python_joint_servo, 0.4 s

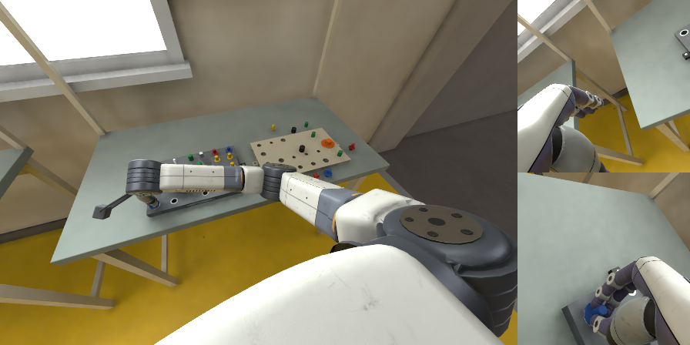R joints 55 3 -67 91 26 -83 48, 537 129 40, 1 1 -100, 91 42 1, 3, tips 15 38 124, 24 57 125, 6 55 124, -10 43 56, -22 41 51. L joints -7 83 53 127 91 -100 32, 372 399 325, 0 0 -100, -100 0 0, 96, tips 15 12 123, 21 -106 124, 4 -106 125, -13 -107 122, -28 -104 102. Torso joints 686. Base. Head -28 50. Camera 117 -37 541, 57 -30 -77, -47 -88 0
right.servo_j([0.964, 0.051, -1.172, 1.593, 0.447, -1.443, 0.836])
right.gripper.move(0.003)
right.move_thumb(0.015, 0.038, 0.124)
right.move_index(0.024, 0.057, 0.125)
right.move_middle(0.006, 0.055, 0.124)
right.move_ring(-0.010, 0.043, 0.056)
right.move_little(-0.022, 0.041, 0.051)
left.servo_j([-0.129, 1.454, 0.926, 2.216, 1.593, -1.738, 0.558])
left.gripper.move(0.096)
left.move_thumb(0.015, 0.012, 0.123)
left.move_index(0.021, -0.106, 0.124)
left.move_middle(0.004, -0.106, 0.125)
left.move_ring(-0.013, -0.107, 0.122)
left.move_little(-0.028, -0.104, 0.102)
torso.move(0.686)
base.move(0.000, 0.000, 0.000)
head.move(-0.493, 0.875)

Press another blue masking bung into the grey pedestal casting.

right.servo_j([0.949, 0.050, -1.183, 1.569, 0.436, -1.418, 0.834])
right.gripper.move(0.000)
right.move_thumb(0.016, 0.050, 0.120)
right.move_index(0.022, 0.051, 0.122)
right.move_middle(0.006, 0.050, 0.122)
right.move_ring(-0.010, 0.044, 0.056)
right.move_little(-0.021, 0.040, 0.052)
left.servo_j([-0.132, 1.457, 0.921, 2.210, 1.591, -1.732, 0.555])
head.move(-0.492, 0.875)
